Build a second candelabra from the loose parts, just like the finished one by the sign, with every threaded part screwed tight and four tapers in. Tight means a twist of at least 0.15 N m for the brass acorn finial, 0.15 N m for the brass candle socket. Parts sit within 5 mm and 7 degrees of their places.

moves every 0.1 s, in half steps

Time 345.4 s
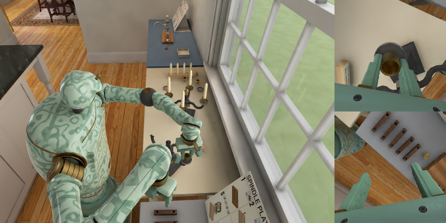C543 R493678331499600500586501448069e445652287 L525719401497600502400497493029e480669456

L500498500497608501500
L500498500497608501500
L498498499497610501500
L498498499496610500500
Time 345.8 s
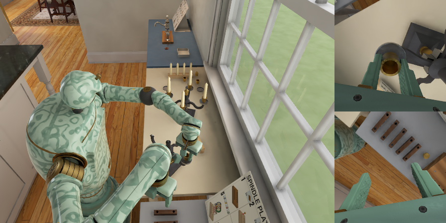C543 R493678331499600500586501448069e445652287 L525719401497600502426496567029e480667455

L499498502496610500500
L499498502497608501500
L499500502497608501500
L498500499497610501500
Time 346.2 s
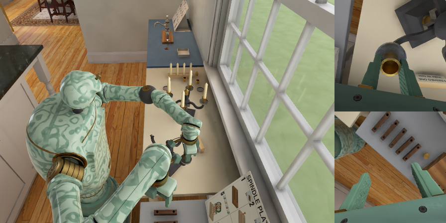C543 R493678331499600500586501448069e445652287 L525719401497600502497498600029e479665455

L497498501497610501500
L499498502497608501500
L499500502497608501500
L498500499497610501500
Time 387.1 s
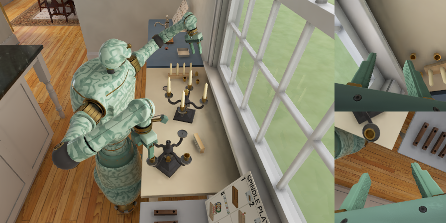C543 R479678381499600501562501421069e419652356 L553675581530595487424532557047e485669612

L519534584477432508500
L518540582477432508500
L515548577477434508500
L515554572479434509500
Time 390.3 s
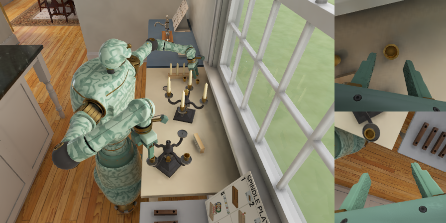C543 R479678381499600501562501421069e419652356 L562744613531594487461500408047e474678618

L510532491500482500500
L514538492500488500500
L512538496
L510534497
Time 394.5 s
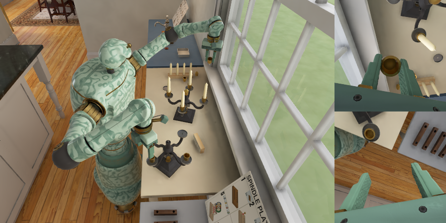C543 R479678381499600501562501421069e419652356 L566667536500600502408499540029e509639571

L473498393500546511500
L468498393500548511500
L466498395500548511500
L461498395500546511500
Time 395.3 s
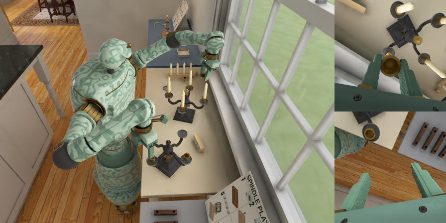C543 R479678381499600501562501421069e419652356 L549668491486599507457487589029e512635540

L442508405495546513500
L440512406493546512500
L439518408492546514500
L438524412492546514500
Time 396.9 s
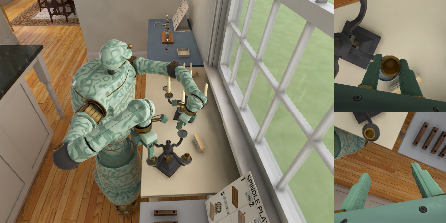C543 R479678381499600501562501421069e419653356 L517711445467594513547504588029e513663508

hold
hold
hold
L500500500
L503500499
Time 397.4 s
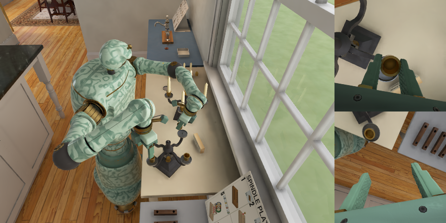C543 R479678381499600501562501421069e419653356 L517712445468594513546504588029e514663508

L503502499
L505502498
L508504497
L508504497
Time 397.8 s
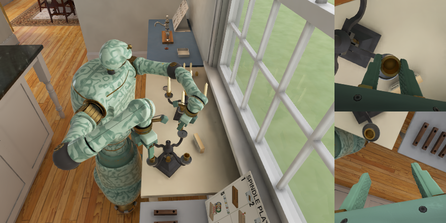C543 R479678381499600501562501421069e419653356 L519713445467594513546504588029e513664507

L508504497
L508504497501500498500
L508504497
L508504497
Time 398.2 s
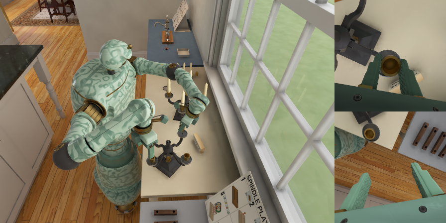C543 R479678381499600501562501421069e419653356 L520714444468594513546503589029e512664504

L506506496
L503508497
L503508499
L502508501
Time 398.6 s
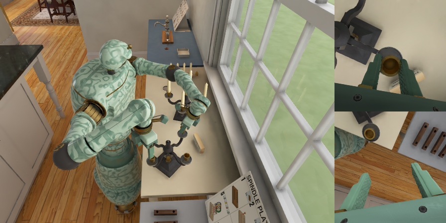C543 R479678381499600501562501421069e419653356 L521716443468594513546503589029e511665503

L500510500
L498510499
L497510501
L499510502
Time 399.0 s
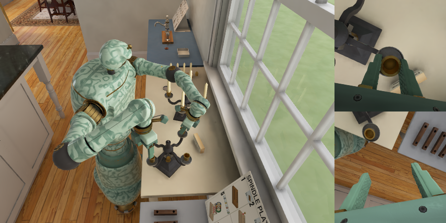C543 R479678381499600501562501421069e419653356 L521718443468594513546503588029e511667503

L500508500
L500506500
hold
L500498500500500500500
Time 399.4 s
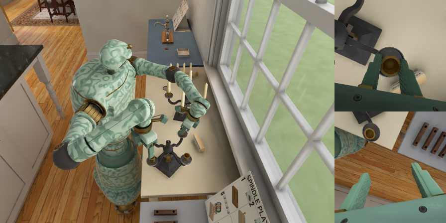C543 R479678381499600501562501421069e419653356 L521719443467594513546504589029e511667503

hold
hold
hold
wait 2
L499500502500500500516
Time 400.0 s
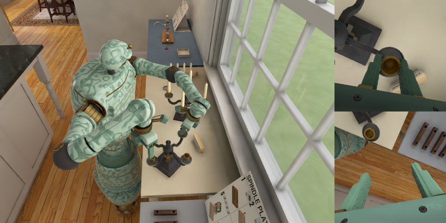C543 R479678381499600501562501421069e419653356 L521718443467594513546504589029e511667503

hold
hold
hold
L500500500501500498500
L500500500500500496500
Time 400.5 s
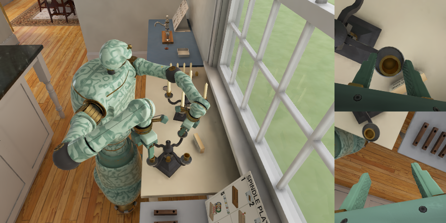C543 R479678381499600501562501421069e419653356 L522719443468594514546503589045e511667503

L500498500497500492500
L500498500494500489500
L500500500490500481500
L500500500488500476500
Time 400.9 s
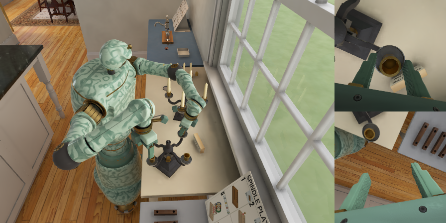C543 R479678381499600501562501421069e419653356 L522719443479597508547503588045e514666508

L500498500486500475500
L501498498486498475500
L500498500489498479500
L500498500492500486500
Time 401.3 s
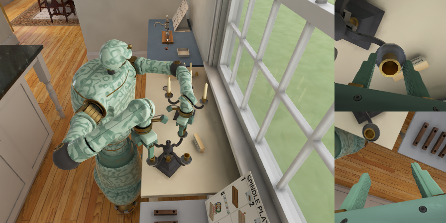C543 R479678381499600501562501421069e419653356 L522719443496600499547503588045e518666515

L500498500495500492500
hold
hold
hold
L500500500500500500460
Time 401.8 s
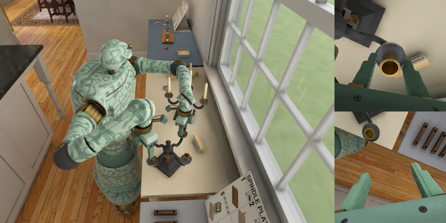C543 R479678381499600501562501421069e419653356 L522719443498600498546503589045e518666517

L500500500500500500460
L499500502500500500466
hold
hold
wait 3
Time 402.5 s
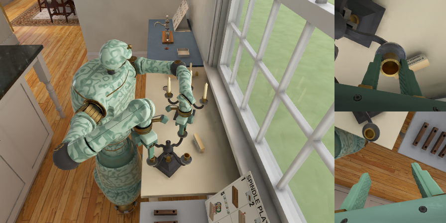C543 R479678381499600501562501421069e419653356 L522719443498600497546503589029e518666517

L500498500499548497500
L500498500499594497500
L499498502499612497500
L499498502497614497500
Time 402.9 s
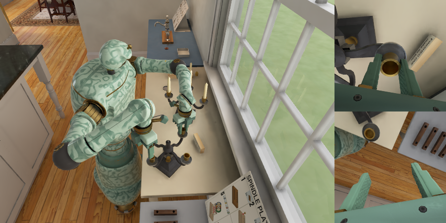C543 R479678381499600501562501421069e419653356 L522719443498600498590503543029e518664517

L499498502497614497500
L499498502497612497500
L499498502497612497500
L499498502498614495500
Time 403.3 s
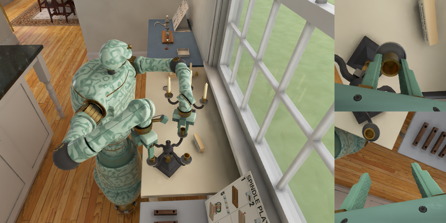C543 R479678381499600501562501421069e419653356 L522719443498600497592501461029e517661517

L500498500498614495500
L502498501499612497500
L501498503499612497500
L501498503497614497500
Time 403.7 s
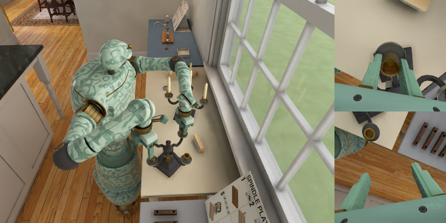C543 R479678381499600501562501421069e419653356 L522719442498600497533498406029e517659516

L499498502497614497500e499496502
L499498502498614495500
L500498500498614495500
L500498500499606497500
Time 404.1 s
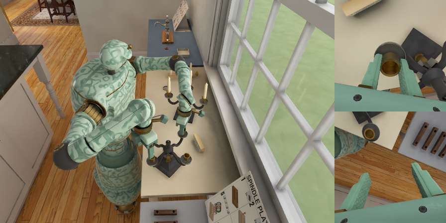C543 R479678381499600501562501421069e419653356 L522719443498600497452497412029e516658517

L500498500499566497500
L499498502500524500500
L499498502500504500500
hold
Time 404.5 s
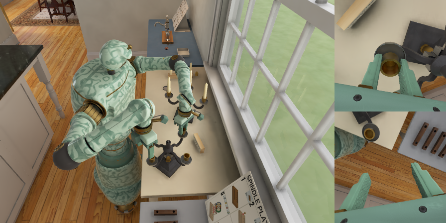C543 R479678381499600501562501421069e419653356 L522719442498600498436497423028e516657516

L499498502500500500511
hold
hold
hold
L500498500500492500500
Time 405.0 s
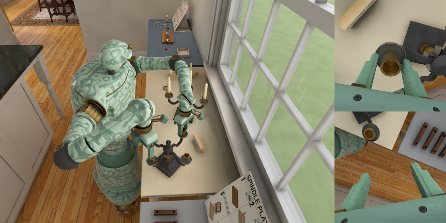C543 R479678381499600501562501421069e419653356 L522719443498600498436497423039e516657516

L500498500502454501500
L497500501502412501500
L497500501501390503500
L500500500501386503500e505514504
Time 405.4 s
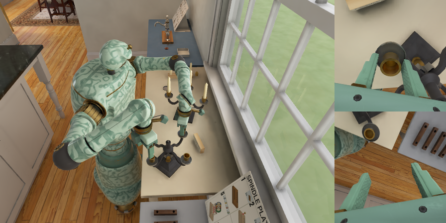C543 R479678381499600501562501421069e419653356 L522719443498600498484497401040e516657516

L500498500503386503500
L499498502503386503500
L497500501501388503500
L497500501501388503500
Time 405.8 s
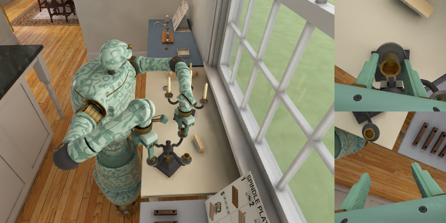C543 R479678381499600501562501421069e419653356 L522719443498600498563499422040e517660516

L500498500501386503500
L500498500503386503500
L500500500503386503500
L499500502501386503500e506518502
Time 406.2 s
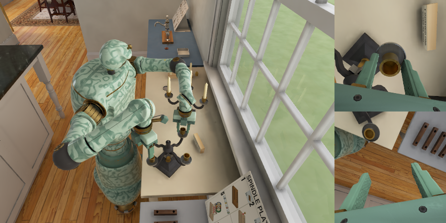C543 R479678381499600501562501421069e419653356 L522719442498600498600502495040e517661516

L499500502502388501500
L497498501503388503500
L498500499503386503500
L500500500503386503500
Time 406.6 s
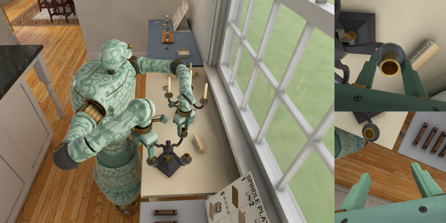C543 R479678381499600501562501421069e419653356 L522719443498600498570503571040e518665517

L499500502502388501500
L497498501502388501500
L497498501503388503500
L498500499503386503500e501522496
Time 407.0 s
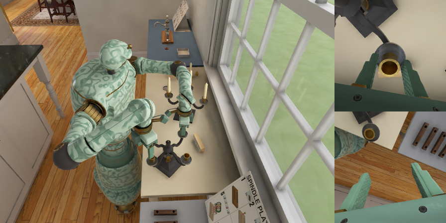C543 R479678381499600501562501421069e419653356 L522718443498600498495502600040e518667517

L500500500503386503500
L499500502501394503500
L499500502502434501500
L499500502500476500500
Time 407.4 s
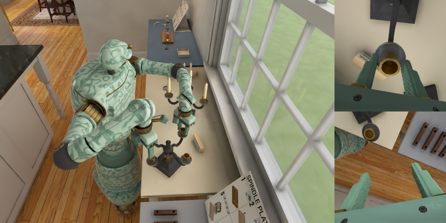C543 R479678381499600501562501421069e419653356 L522719443498600498432501573039e519671517

L498498499500496500500
L498498499500500500461
hold
hold
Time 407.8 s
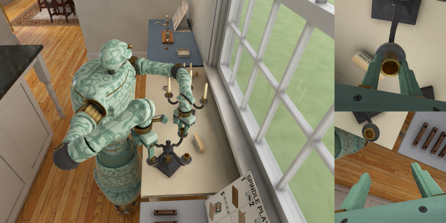C543 R479678381499600501562501421069e419653356 L522719443498600497430501572028e519671516

hold
L499500502500508500500
L499500502500546500500
L499498502499588497500
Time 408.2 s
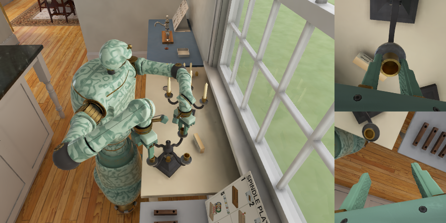C543 R479678381499600501562501421069e419653356 L522719443498600497441501580028e519670517

L499498502497610497500
L499498502499614497500
L499498502499614497500
L500498500497612497500
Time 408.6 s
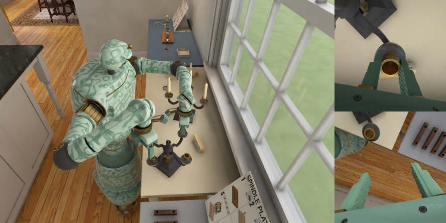C543 R479678381499600501562501421069e419653356 L522719443498600498519503598028e518666517

L499498502497612497500
L499498502498614495500
L499498502500614496500
L499498502499614497500e497490497
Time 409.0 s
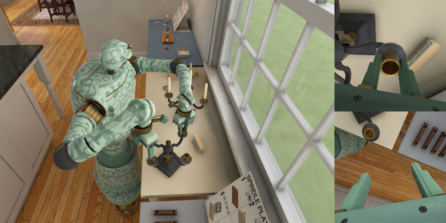C543 R479678381499600501562501421069e419653356 L522719442498600497585503552028e518663517

L499498502499614497500
L501498503497612497500
L501498503498612495500
L501498503498614495500
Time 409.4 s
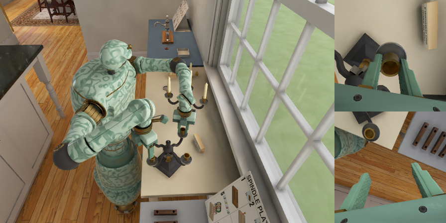C543 R479678381499600501562501421069e419653356 L522719442498600497596501471028e517661517

L501498503500614496500
L502498501500612496500
L502496501498612495500
L501496503497614497500
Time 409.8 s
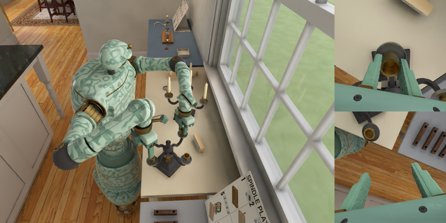C543 R479678381499600501562501421069e419653356 L522719442498600497543499410028e517659516

L499498502497614497500
L499496502497612497500
L500496500498612495500
L502496501497606497500
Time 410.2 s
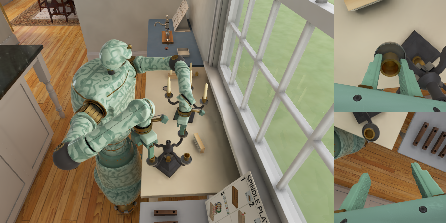C543 R479678381499600501562501421069e419653356 L522719442498600498462497408028e516657516

L499496502499568497500
L499496502
L499496502500504500500
hold
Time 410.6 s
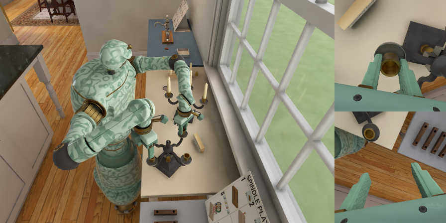C543 R479678381499600501562501421069e419653356 L522719443498600498436497423028e516656516

hold
L499498502500500500511
hold
hold
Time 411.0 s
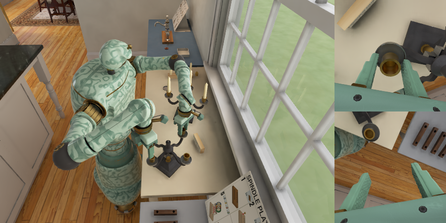C543 R479678381499600501562501421069e419653356 L522719443498600498436497424039e516656516

L500498500
L500498500500492500500
L498500499500454500500e503508503
L497500501501416503500
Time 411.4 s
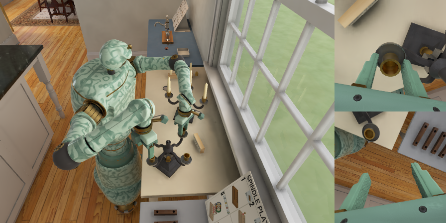C543 R479678381499600501562501421069e419653356 L522719442499600498447497415039e516657516

L499500502503396503500
L500498500501392503500
L498498499501390503500
L499498502501392503500
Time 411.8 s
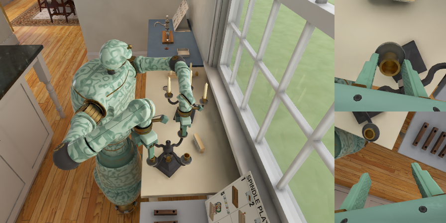C543 R479678381499600501562501421069e419653356 L522719442498600498522498403039e516658516

L499500502503392503500
L499500502503392503500e504514501
L498500499501392503500
L500500500501390503500
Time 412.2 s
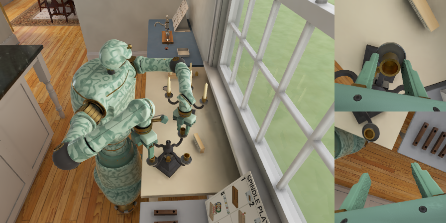C543 R479678381499600501562501421069e419653356 L522719443498600498585501448039e517661516

L499500502501390503500
L499498502503392503500
L499498502504392501500
L498498499502392501500
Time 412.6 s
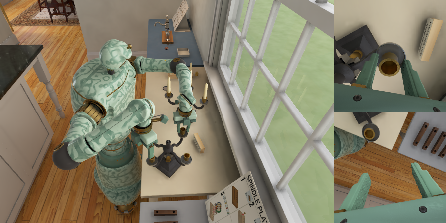C543 R479678381499600501562501421069e419653356 L522719443498600498597502525039e517662517

L498500499501392503500
L499500502503390503500
L499500502503390503500e504520501
L498498499501392503500
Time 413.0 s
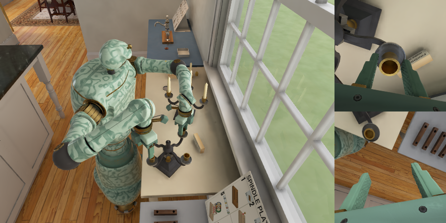C543 R479678381499600501562501421069e419653356 L522719443498600498548503587039e518665517

L498500499501392503500
L499500502504392501500
L499500502504392501500
L498500499503392503500
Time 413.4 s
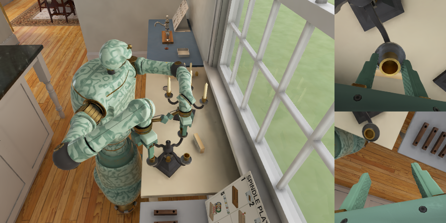C543 R479678381499600501562501421069e419653356 L522719443498600498471502596039e519668517

L498498499501392503500
L499500502501400503500
L499500502502436501500
L499500502502476501500
